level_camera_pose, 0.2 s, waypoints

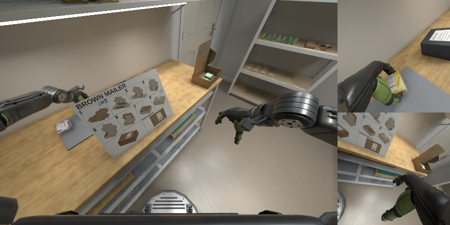R 237 388 251, 3 100 -7, -34 8 94, 91, tips 15 -6 124, 24 100 126, 6 99 125, -10 40 66, -21 40 59. L -510 494 518, 15 97 16, 45 8 -89, 57, tips 15 -11 124, 23 -83 125, 6 -83 125, -10 -41 57, -22 -41 52. Base. Head 0 48. Camera 1423, 0 74 67, 100 0 0
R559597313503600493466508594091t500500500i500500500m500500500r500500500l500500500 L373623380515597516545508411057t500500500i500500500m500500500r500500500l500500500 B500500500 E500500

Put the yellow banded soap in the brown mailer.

L373624380515598516545508411042t501480497i499510499m500511498r500499499
